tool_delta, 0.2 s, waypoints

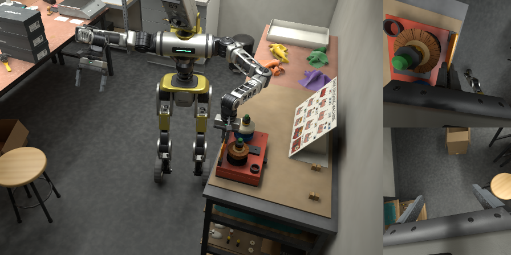R -429 881 1227, -18 82 -54, -95 0 31, 110. L 185 1051 1074, -2 100 -8, -96 0 29, 4. Base. Camera 1232, 2 67 74, 100 -3 0

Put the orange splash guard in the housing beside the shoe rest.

R500500500 L500500502500500500515 B500500500
